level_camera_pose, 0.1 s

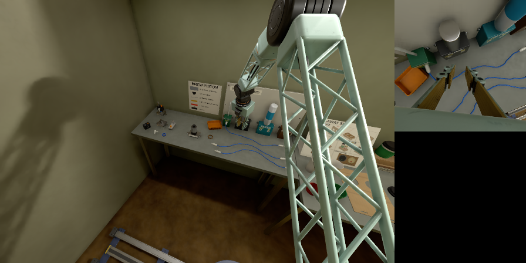R 329 717 824, 20 96 20, 66 2 -75, 35. Base. Camera 1588, 0 69 72, 100 0 0
R582679456520596520566502425035 B500500500

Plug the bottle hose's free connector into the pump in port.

R592679451523596515553500415035
